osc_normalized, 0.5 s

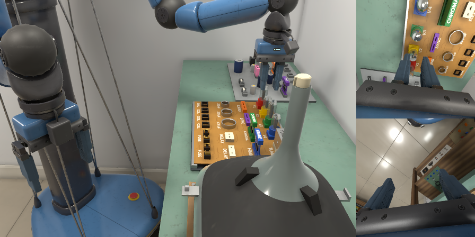R 357 -301 862, 0 0 -100, 14 99 0, 94. L 565 235 873, 0 0 -100, -87 -49 0, 25. Base. Camera 782 -547 1221, -48 72 -51, 84 55 -2

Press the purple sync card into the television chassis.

[0.000, 0.000, 0.000, 0.000, 0.000, 0.000, -1.00, -0.018, 0.720, -0.040, 0.008, -0.001, 0.000, 0.48, 0.000, 0.000, 0.000]
